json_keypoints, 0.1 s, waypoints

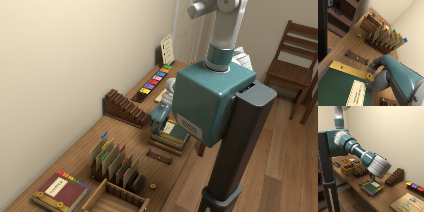R 305 -75 81, 0 -1 -100, -18 98 -1, 27, tips 15 26 124, 23 68 125, 6 68 125, -10 40 66, -21 38 59. Base. Camera -325 664 955, 53 -60 -60, -70 -71 9
{"arm": {"points": [304.8, -74.1, 201.0, 309.3, -98.3, 81.2, 301.0, -51.7, 80.8], "thumb": [15.1, 25.6, 124.1], "index": [23.5, 67.8, 125.1], "middle": [5.8, 68.1, 125.3], "ring": [-9.8, 40.4, 65.6], "little": [-21.3, 38.5, 59.2]}, "base": [0.0, 0.0, 0.000]}

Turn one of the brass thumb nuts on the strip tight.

{"arm": {"points": [304.4, -73.3, 200.9, 322.5, -89.9, 81.1, 286.6, -58.6, 80.8], "thumb": [15.2, 25.7, 124.1], "index": [23.5, 67.6, 125.1], "middle": [5.7, 68.3, 125.4], "ring": [-9.9, 41.0, 65.0], "little": [-21.0, 38.5, 59.3]}, "base": [-0.3, -0.6, 0.000]}
